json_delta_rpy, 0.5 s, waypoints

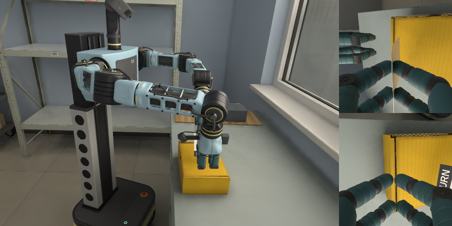R 579 -345 914, -7 26 -96, -34 90 27, 0, tips 19 -10 130, 19 7 129, -19 8 130, -19 -7 130. L 541 -203 962, 25 -69 -68, -24 63 -74, 0, tips 19 2 130, 19 -10 131, -19 -9 130, -19 5 129. Base. Camera 658 -953 1331, -30 87 -38, 94 33 3

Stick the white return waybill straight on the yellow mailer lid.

{"right": {"position": {"x": 2.3, "y": -0.4, "z": 0.2}, "rotation": {"roll": -0.2, "pitch": 0.0, "yaw": 0.6}, "grip": 0.06, "thumb": {"thumb_x": 0.0, "thumb_y": -1.3, "thumb_z": 1.8}, "index": {"index_x": 0.0, "index_y": 5.1, "index_z": 1.7}, "middle": {"middle_x": 0.0, "middle_y": 3.3, "middle_z": 1.7}, "ring": {"ring_x": 0.0, "ring_y": -4.6, "ring_z": 1.7}}, "left": {"position": {"x": -0.3, "y": -7.8, "z": 0.4}, "rotation": {"roll": -0.2, "pitch": -0.5, "yaw": 0.1}, "thumb": {"thumb_x": 0.0, "thumb_y": -5.4, "thumb_z": -2.5}, "index": {"index_x": 0.0, "index_y": 11.9, "index_z": -5.8}, "middle": {"middle_x": 0.0, "middle_y": 4.1, "middle_z": -1.5}, "ring": {"ring_x": 0.0, "ring_y": -4.0, "ring_z": -2.0}}, "base": {"forward": 0.0, "left": 0.1, "turn_left": 0.0}}
